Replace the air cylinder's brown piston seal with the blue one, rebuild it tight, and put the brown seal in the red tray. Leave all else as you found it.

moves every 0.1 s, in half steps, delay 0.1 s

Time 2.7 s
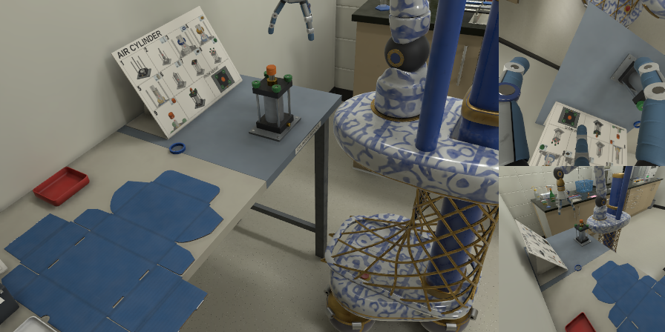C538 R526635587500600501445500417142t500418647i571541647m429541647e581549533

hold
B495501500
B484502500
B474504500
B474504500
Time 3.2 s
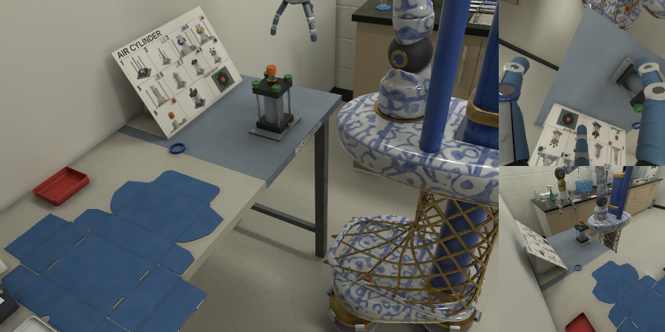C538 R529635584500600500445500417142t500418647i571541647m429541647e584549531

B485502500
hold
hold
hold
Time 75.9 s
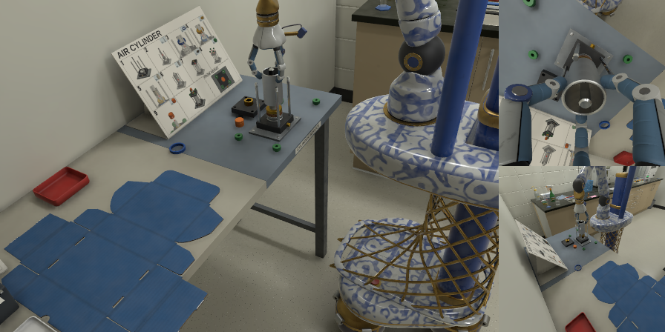C538 R503644540500600500447500415052t500469646i531518646m470517646e578551527

R502404501
R500404500
R494414494500498500500
R487430480
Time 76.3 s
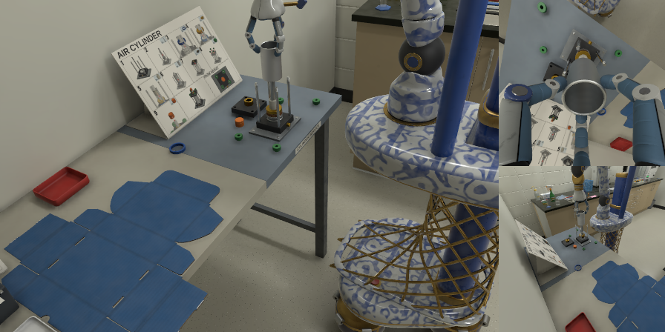C538 R504626540500600500447500415052t500469646i531518646m470517646e582550525

R475462461
R463500443
R460540437
R464572444
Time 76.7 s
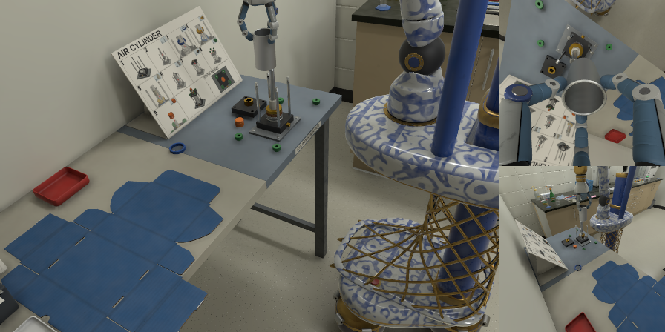C538 R497619531500600501448501415052t500469646i531518646m470517646e577551525

R472590454
R479600463
R482604469
R482602472t500515495m522490492
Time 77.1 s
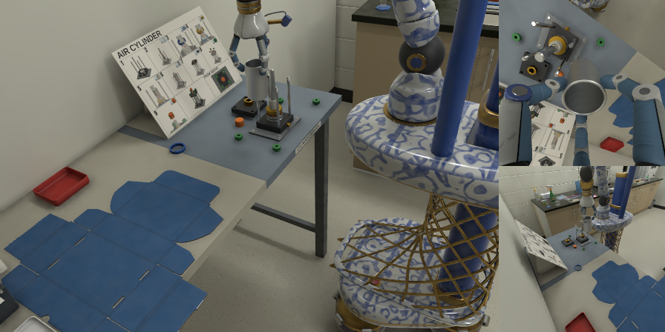C538 R492636522501600501448501415052t500469646i531518646m470517646e570554527

R482602472
R485602471
R487590475
R488568481e461526509
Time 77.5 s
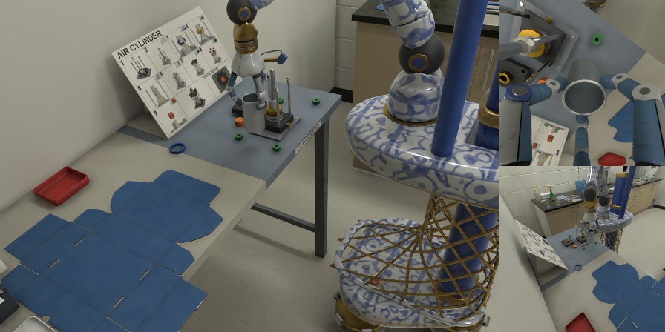C538 R488658516501600500448501415052t500469646i531518646m470517646e559559529

R493546489
R499532497
R500518500
hold
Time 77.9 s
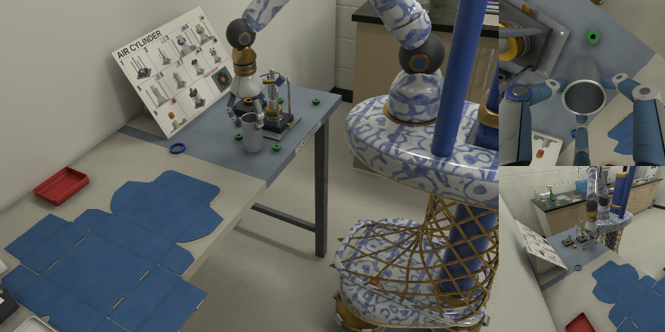C538 R486670513500600500448500415052t500469646i531518646m470517646e552564530

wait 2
R502500501t500511497i483491495m516492495
Rt500504499i494497499m506497499
Rt500499500i501500500m499500500
R500500500t500499500i501500500m499501500
Rt500498500i502501500m499501500
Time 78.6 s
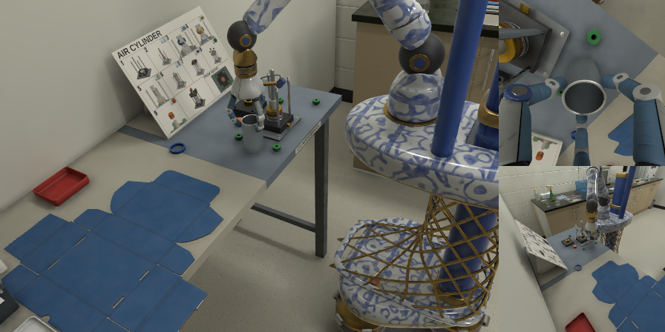C538 R486670513500600500448500415056t500467646i533519646m468518647e552564530

Rt500498500i502501500m499501500
Rt500493500i505503500m496503500
Rt500491500i505503500m495503500
Ri503502500
Ri501500500
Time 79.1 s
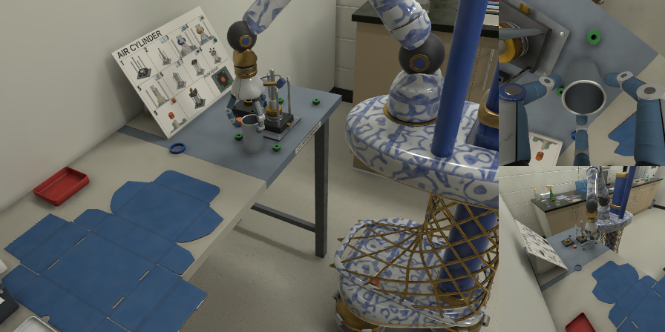C538 R486670513500600500448500415068t500459646i538522646m464521647e552564530

R500496500
R500484500
R500468500
R500462500
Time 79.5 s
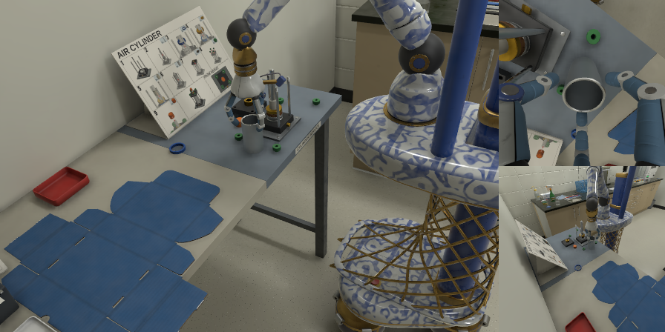C538 R486667513500600500448500415070t500458646i538521646m463521647e554563529

R500462500
R500476500
R500492500
hold
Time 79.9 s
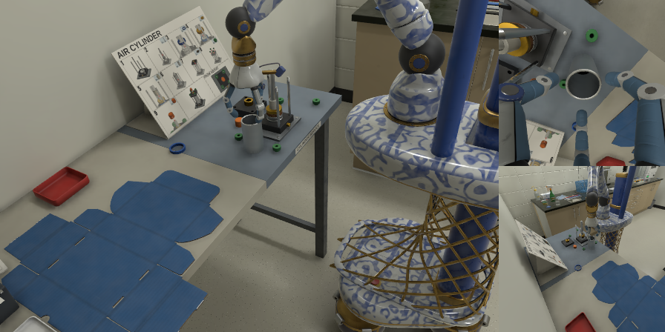C538 R486662513500600500448500415070t500458646i538521646m463521647e556561529

hold
Rt500507502
hold
Rt500513498
Rt500519494
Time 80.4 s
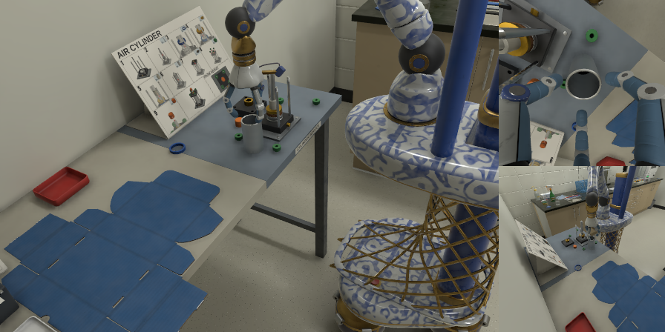C538 R486662513500600500448500415066t500464648i538521646m463521647e556561529

Rt500518493
Rt500517492
Rt500515492
Rt500513493
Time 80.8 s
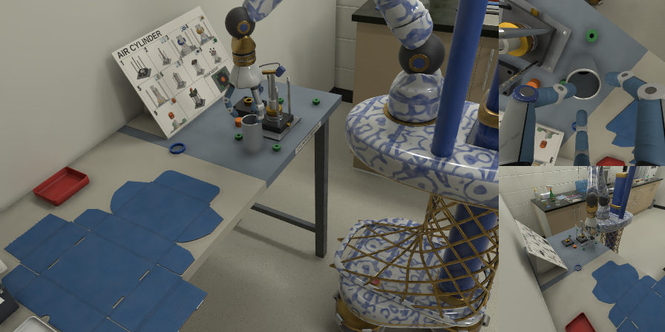C538 R486662513500600500448500415051t500486639i538521646m463521647e556561529

Rt500511494
Rt500510495
Rt500509495
Rt500509495
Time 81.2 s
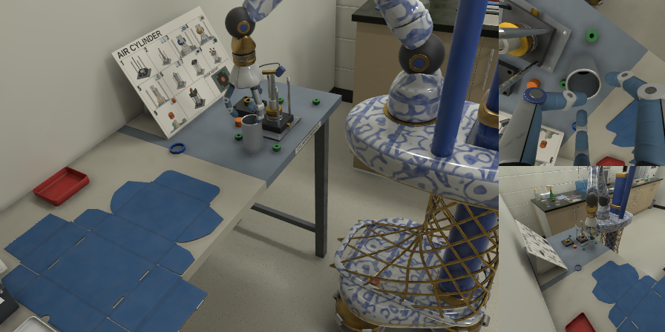C538 R486662513500600500448500415041t500500631i538521646m463521647e556561529

R502496501499500502500t500512492
R505480508495500504500t500511492
R511458516489500507500t500512487
R520442532481500512500t500512486
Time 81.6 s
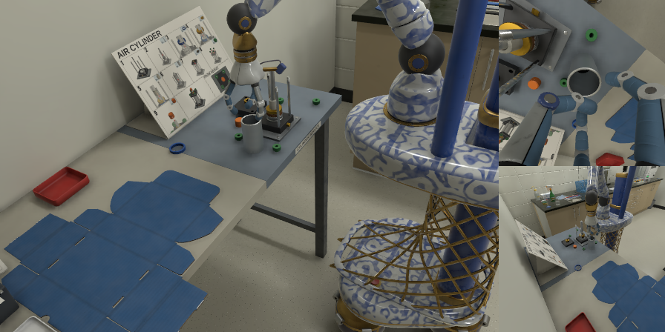C538 R487658515497600496448495415052t500515621i538521646m463521647e561559530

R527434543473500516500t500511487
R530436550467500519500t500507490
R530442550465500518500t500503493
R530452550467500519500t500501495
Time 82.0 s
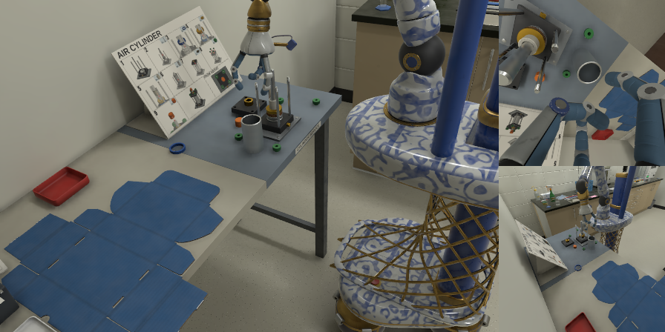C538 R493644524484595475450470419059t500526606i538521646m463521647e577552532

R532464551466500521500t500501496
R530476550466500521500t500501496
R530484550466500521500t500501496
R530490550466500521500t500500496
